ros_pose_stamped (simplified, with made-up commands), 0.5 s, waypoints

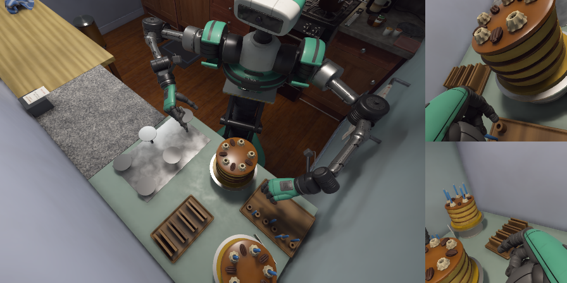R 406 -193 277, 8 75 -65, 100 -8 3, 60, tips 15 -5 124, 15 98 125, 6 44 74, -10 40 66, -22 39 60. L 557 183 137, -1 -1 -100, -25 97 -1, 27, tips 15 -18 124, 15 -76 126, 6 -43 74, -10 -40 66, -21 -39 60. Base. Camera 824 11 887, -48 -13 -87, -28 96 1
right_pose: {position: {x: 0.4060, y: -0.1929, z: 0.2774}, orientation: {x: -0.662, y: -0.622, z: -0.316, w: 0.272}}
right_gripper: {position: 0.0603}
right_thumb: {thumb_x: 0.0147, thumb_y: -0.0045, thumb_z: 0.1244}
right_index: {index_x: 0.0148, index_y: 0.0978, index_z: 0.1254}
right_middle: {middle_x: 0.0060, middle_y: 0.0437, middle_z: 0.0741}
right_ring: {ring_x: -0.0096, ring_y: 0.0401, ring_z: 0.0657}
right_little: {little_x: -0.0217, little_y: 0.0393, little_z: 0.0596}
left_pose: {position: {x: 0.5568, y: 0.1827, z: 0.1369}, orientation: {x: 0.127, y: -0.992, z: 0.005, w: 0.006}}
left_gripper: {position: 0.0272}
left_thumb: {thumb_x: 0.0151, thumb_y: -0.0175, thumb_z: 0.1240}
left_index: {index_x: 0.0149, index_y: -0.0764, index_z: 0.1259}
left_middle: {middle_x: 0.0060, middle_y: -0.0431, middle_z: 0.0737}
left_ring: {ring_x: -0.0097, ring_y: -0.0401, ring_z: 0.0662}
left_little: {little_x: -0.0211, little_y: -0.0393, little_z: 0.0598}
base: {forward: 0.0000, left: 0.0000, turn_left: 0.000}

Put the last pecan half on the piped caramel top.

right_pose: {position: {x: 0.4062, y: -0.1931, z: 0.2772}, orientation: {x: -0.662, y: -0.622, z: -0.316, w: 0.273}}
right_gripper: {position: 0.0602}
right_thumb: {thumb_x: 0.0150, thumb_y: -0.0044, thumb_z: 0.1242}
right_middle: {middle_x: 0.0061, middle_y: 0.0438, middle_z: 0.0735}
right_ring: {ring_x: -0.0096, ring_y: 0.0402, ring_z: 0.0652}
right_little: {little_x: -0.0215, little_y: 0.0393, little_z: 0.0596}
left_pose: {position: {x: 0.5587, y: 0.2260, z: 0.0531}, orientation: {x: -0.125, y: -0.992, z: -0.001, w: -0.004}}
left_gripper: {position: 0.0273}
left_index: {index_x: 0.0149, index_y: -0.0755, index_z: 0.1259}
left_middle: {middle_x: 0.0060, middle_y: -0.0431, middle_z: 0.0733}
left_little: {little_x: -0.0209, little_y: -0.0393, little_z: 0.0599}
base: {forward: 0.0000, left: 0.0001, turn_left: 0.000}
